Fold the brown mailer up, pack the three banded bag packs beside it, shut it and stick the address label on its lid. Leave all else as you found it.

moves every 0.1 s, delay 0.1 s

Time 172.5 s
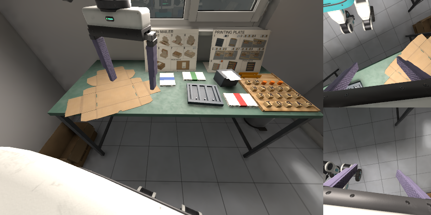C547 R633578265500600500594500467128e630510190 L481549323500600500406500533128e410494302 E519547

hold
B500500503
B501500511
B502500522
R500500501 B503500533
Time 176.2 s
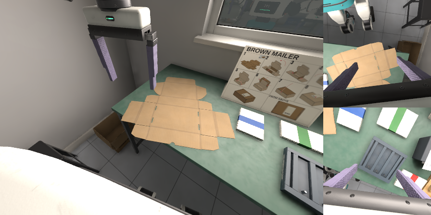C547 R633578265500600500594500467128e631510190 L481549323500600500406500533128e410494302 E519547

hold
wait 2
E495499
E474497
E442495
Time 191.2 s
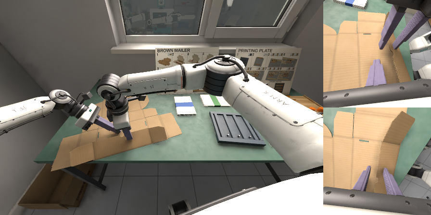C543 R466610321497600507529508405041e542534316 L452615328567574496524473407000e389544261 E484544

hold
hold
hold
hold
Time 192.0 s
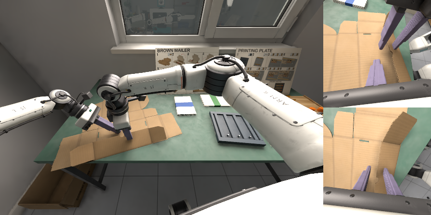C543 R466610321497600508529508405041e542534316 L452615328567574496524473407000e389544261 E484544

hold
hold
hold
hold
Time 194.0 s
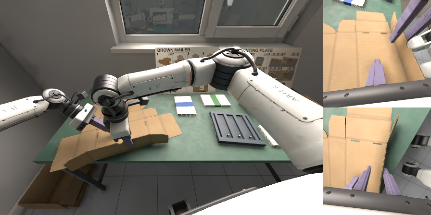C543 R470604309497600509529509405040e545529316 L448612324567574494523472407000e387542258 E484544

R504504486495500499500 L461488469500500499500
R501502495 L461498465e479495465
L462503462499501498500e483497466
L465503461
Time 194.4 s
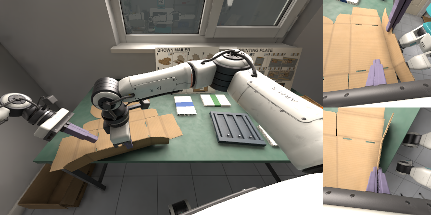C543 R471605304498600503528504404003e546531317 L430608310568573494523472407000e377538244 E484544

L473503456
L484502452499500499500
L505501454
L524500460
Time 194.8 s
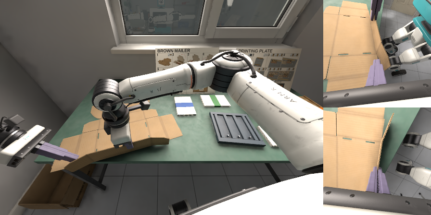C543 R471606304498600503528503404002e546531317 L421610290569572494522471407000e371539225 E484544

L537500473
L541500487
L535500499
L525500505
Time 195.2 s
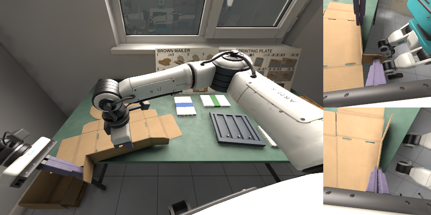C543 R471606304498600503529503404002e546531317 L437610280569572494522471407000e369539215 E484544

L513500504
L502499502
L490492501
L480484502
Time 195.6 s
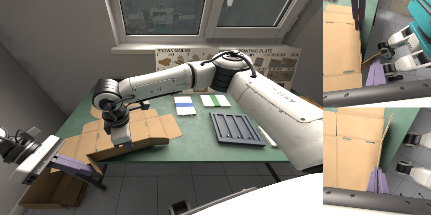C543 R471606304498600503529503404002e546531317 L441609281569572493522470407000e370539218 E484544

L469477504496496498500
L463473507491491495500
Re501500500 L464475510484485491500e500495503
L467479515479481488540
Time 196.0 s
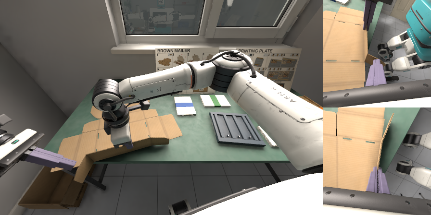C543 R471606304498600503528504404002e546531317 L426598284574567494529460413000e369538215 E484544

L470483520477479487540
L472485523477478487540
L472486525477478488540
L472487526477479488540
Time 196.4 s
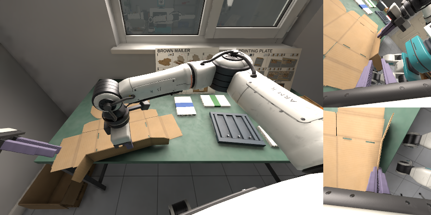C543 R471606304498600503528504404002e546531317 L413590293587550500542427445038e370538221 E484544

L473489528477478487524
L474492530477478487500
L476496532478478488500
L478500533479479489500
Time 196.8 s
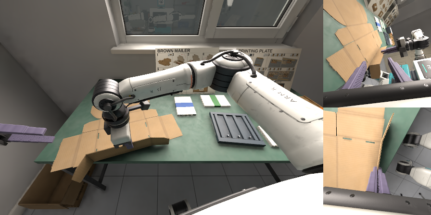C543 R471606304498600503529504404002e546531317 L401586306593534515536407489070e372541231 E484544

L482503530485485492500
L488504524492492496500
L495503514497497498500
hold
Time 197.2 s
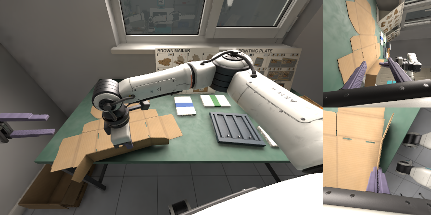C543 R471606304498600503529503404002e546531317 L394587317592528526526404514070e378547243 E484544

hold
hold
R503497496499498502500
R506492492498496505500
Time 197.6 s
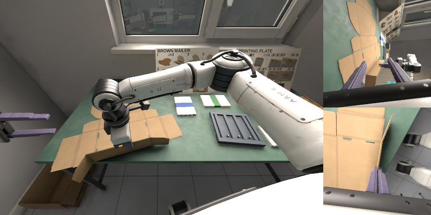C543 R472606304498600503529503404002e546531317 L394587318592528526525404514070e379548245 E484544

R509486489496494509500
R512483487495492511500
R514483486495491512500 L500500500
R515484487495491511500 L501500500500499500500
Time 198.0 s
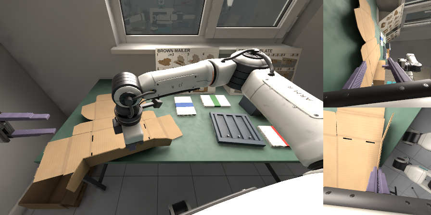C543 R476600299484599497538503408002e558531318 L394587318592528526525404513070e379548245 E484544

R513487490495493509500 L507502502
R509491494496496506500 L514504505e495493492
R505495497497498503500 L523508507
R501498499 L529510509
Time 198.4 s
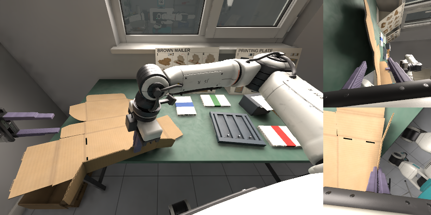C543 R481594295473596490546503411002e572532318 L399587319592528527525404514070e377545243 E484544

L532510510
L532510510500500501460
L532510509
L531510509500500500460
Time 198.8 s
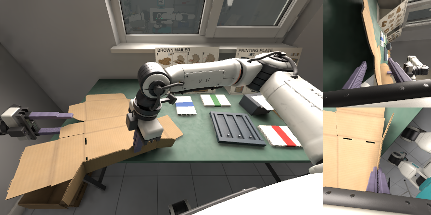C543 R481593295473596489547503412002e573533318 L413592323592529527526404514070e376545240 E484544

R500500500499500501500 L525509507
L518506505500500500460
L509502503500500500468
R500500500500500501500
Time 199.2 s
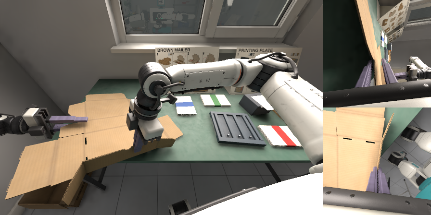C543 R481593295473596489547503412002e573533318 L423595326592529526526404514028e377546241 E484544

L500500500
hold
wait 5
L501499499
hold
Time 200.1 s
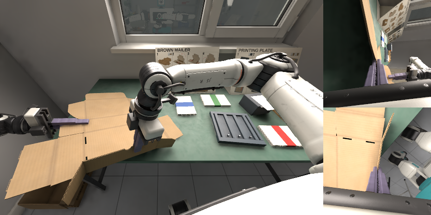C543 R481593295472595489547503412002e574533318 L423595326592529527526404514002e377546241 E484544

hold
R499500500
hold
R499500501 L501498502503502502500
R498500502500501500500 L502496505507503504500
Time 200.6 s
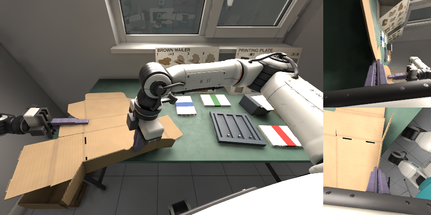C543 R481593295472595488547503412002e573533318 L423595326592529527526404514002e377546241 E484544

R498500503500502500500 L503494507511506506500
R497501504500502500500 L503494509515507508500
R496502505501502499500 L502496508517508507500e505498509
R495504503502503498500 L502500507518508506500e506499510
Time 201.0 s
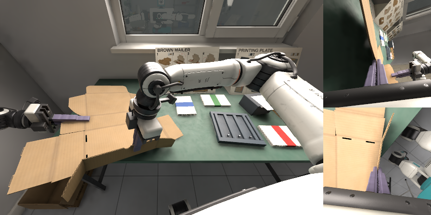C543 R481594296473596489545502410002e572533318 L424592329592532524534406496002e378545244 E484544

R494505503502503497500 L501503506519508505500
R494504504501502497500 L501504505520508505500
R495505504501502497500 L501505504520507505500
R495504504502502498500 L501504504519506505500
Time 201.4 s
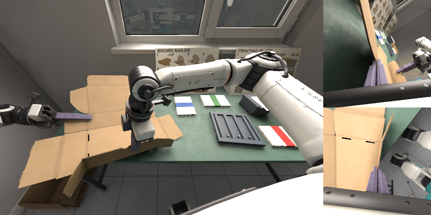C543 R478597297478597492541502409002e567532318 L425593332592531522538414466002e381547248 E484544

R494504503502503498500 L501504503519506505500
R494505504502503497500 L501505503520506505500
R495505504502502497500 L502506503520506504500
R495505504502502497500 L502506502520506504500
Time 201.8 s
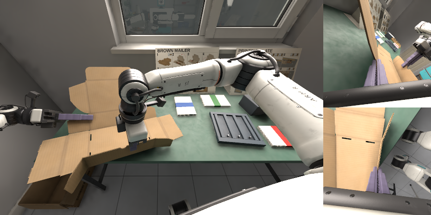C543 R476599299483599496537502407002e561532319 L425595333592531523538430440002e382550250 E484544

R495505504502502497500 L502506501520505504500
R495505504502502497500 L502507501520505504500
R495505504502503497500 L502507501520504504500
R496505504502502497500 L502508501520504503500
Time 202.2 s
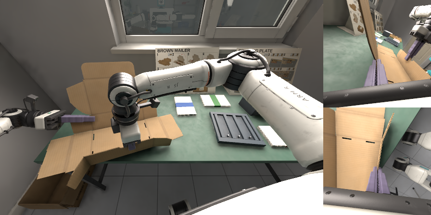C543 R474602301489599499534502406002e555531318 L426598334593528524535453419002e383554250 E484544

R495505505502502497500 L502509501520504503500
R495506505502502497500 L502509501520503503500
R496506504502502497500 L502510500519503503500
R496505504502502497500 L502510500518503502500e503506500
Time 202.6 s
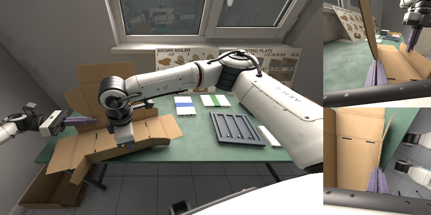C543 R472604303495600501530502405002e549531317 L427601334594524526531481407002e385558249 E484544

R497503503501501498500 L501506500511501502500e499503500
L501502501504500501500
hold
L501500501
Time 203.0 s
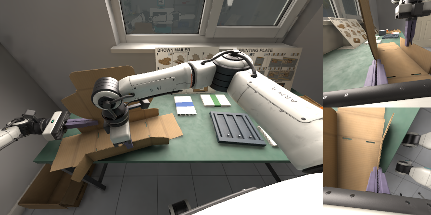C543 R471605304499600502528503404002e546531317 L427603334594521528529498404002e385560250 E484544

hold
B509500500
B524500500
B539500500
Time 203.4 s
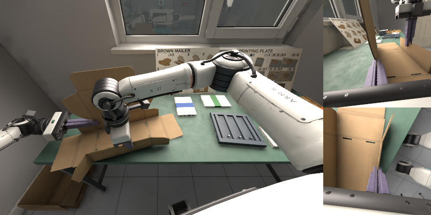C543 R471605304499600503528503404002e546531316 L427603334594520528529499404002e386560249 E484544

B546500500
B543500500
B533500501
B517500501
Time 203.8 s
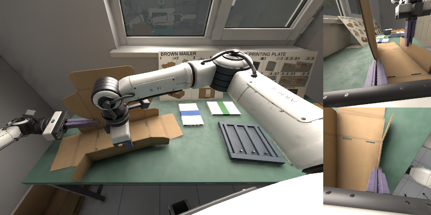C544 R471605304499600502528502404002e546531314 L427603334594521528529498404002e386560248 E484544

hold
hold
hold
hold
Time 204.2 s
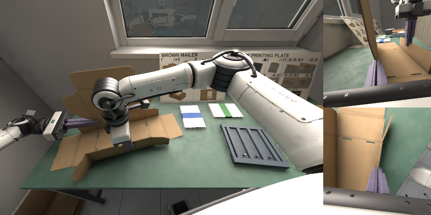C543 R471605304499600503528503404002e546531317 L427603334594521528529498404002e385560250 E484544

hold
R500500500500500500527 L500500500
hold
hold
hold
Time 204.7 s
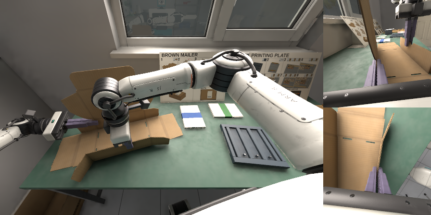C543 R471605304498600503528503404017e546531317 L427603334594521528529498404002e385560250 E484544

hold
hold
hold
R506484499500500502500
R514462497500500505500
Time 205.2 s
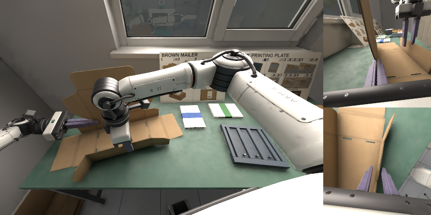C543 R472604304498600503528503404029e546531317 L427603334594521528529498404002e385560250 E484544

R528461495500500509500
R543475493500500512471
R552489492499499514500
R555497491499499515500
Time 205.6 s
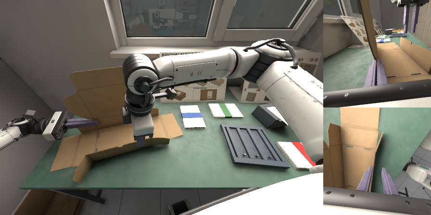C543 R486590302482598504528509404029e566526318 L427603334594521528529498404002e385560250 E484544

R553508494499500515500
R547520497499500514500
R529534503499499514500
R507546509500499513500
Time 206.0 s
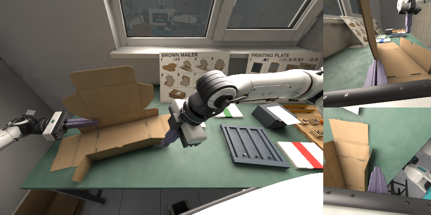C543 R507596300460591503525515404000e606535306 L427603334594521528529498404002e385560250 E484544

R496545511500500509500e513521486
R494534509e499512499
R496519506
R498507502
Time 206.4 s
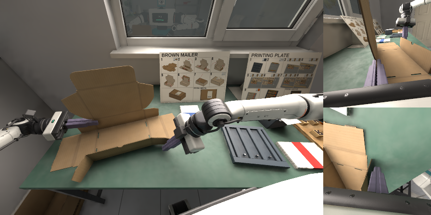C543 R506613304450587503524517404000e615545298 L427603334594521528529498404002e385560250 E484544

hold
hold
R500499522502493501500
R498498542504485502500
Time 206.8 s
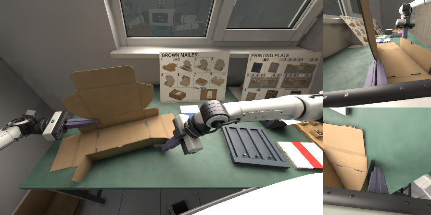C543 R506614305450587502526517405000e614546298 L427603334594521528529498404002e385560250 E484544

R492498541504483503500
R486498530504483503500
R480498522505483503500
R474498517506483503500
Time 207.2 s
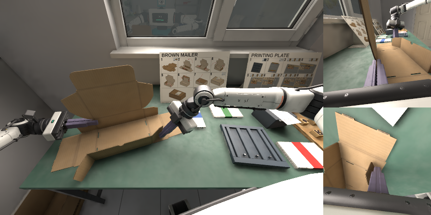C543 R502613321447584494548524416000e610546302 L426603335593521529530498405002e385560249 E484544

R470498509505484502500
R468499502505484502500
R469500494505483503500
R472501486505483503500
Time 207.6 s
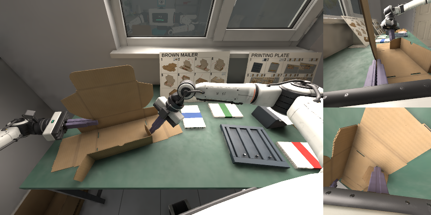C543 R489612324446583486567532433000e597548309 L427603334594521528530498404002e385560249 E484544

R477501481505484503500
R482501478504485503500e486501505
R489501480503487502500
R494500485503490502500
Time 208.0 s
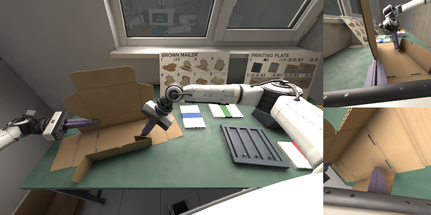C543 R479613316447582478580539454000e588550313 L427603334594521527528498404002e386560250 E484544

R498500491
R501500500
R509500521502501503500
R519500540504501505500
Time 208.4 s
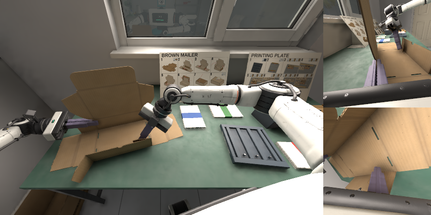C543 R479613314447582477582542460000e587550313 L427603334594521527528498404002e386560250 E484544

R528500544504501506500
R533499540505502506500
R538499536505502506500
R540499533505501506500
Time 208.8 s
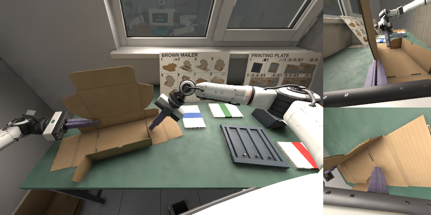C543 R492612332439578484576552462000e597552309 L427603334594521528529498404002e385560250 E484544

R534500538505501506500
R523501545505502506500
R507503548505502505500
R490503546505502505500
